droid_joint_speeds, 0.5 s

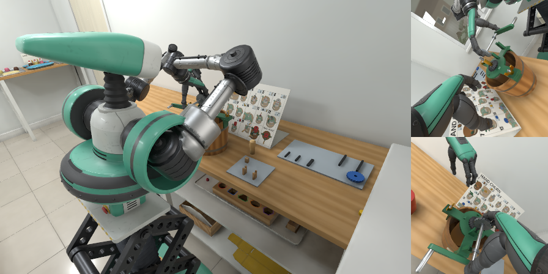R joints 129 8 -97 101 80 -81 93, 450 119 279, 0 4 -100, 100 5 0, 96, tips 14 -14 122, 22 111 120, 4 112 124, -13 109 120, -28 104 103. L joints 90 30 -25 35 89 -111 -100, 628 285 277, 23 -29 -93, 27 94 -23, 76, tips 16 -1 124, 24 -93 126, 6 -92 125, -10 -40 66, -21 -39 60. Torso joints 207. Base. Camera -188 -598 669, 59 62 -52, 68 -73 -9

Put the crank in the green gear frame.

[-0.05, 0.00, -0.10, 0.06, -0.09, 0.10, 0.09, 0.00, 0.000, 0.000, 0.000, 0.000, 0.000, 0.000, 0.000, 0.000, 0.000, 0.000, 0.000, 0.000, 0.000, 0.000, 0.000, 0.00, 0.00, 0.00, 0.00, 0.00, 0.00, 0.00, 0.21, 0.000, 0.000, 0.000, 0.000, 0.000, 0.000, 0.000, 0.000, 0.000, 0.000, 0.000, 0.000, 0.000, 0.000, 0.000, 0.000, 0.000, 0.000, 0.000]
